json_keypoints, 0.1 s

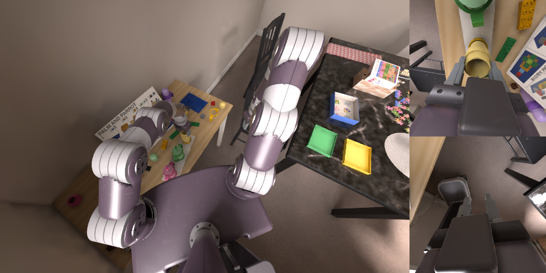R 334 -386 248, 1 0 -100, 0 -100 0, 35. L 478 -49 128, 1 -2 -100, 77 64 -1, 55. Base. Camera 4 -23 939, 44 -15 -89, -32 -95 0
{"right": {"points": [333.6, -385.9, 368.2, 334.4, -358.9, 248.1, 334.4, -413.7, 248.3]}, "left": {"points": [477.6, -46.0, 247.9, 507.1, -24.8, 127.5, 449.4, -72.7, 128.3]}, "base": [0.0, 0.0, 0.000]}

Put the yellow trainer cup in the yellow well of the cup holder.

{"right": {"points": [333.4, -385.8, 368.2, 334.2, -358.9, 248.1, 334.3, -413.8, 248.4]}, "left": {"points": [478.0, -45.6, 245.0, 503.7, -27.6, 124.7, 453.7, -69.1, 125.4]}}
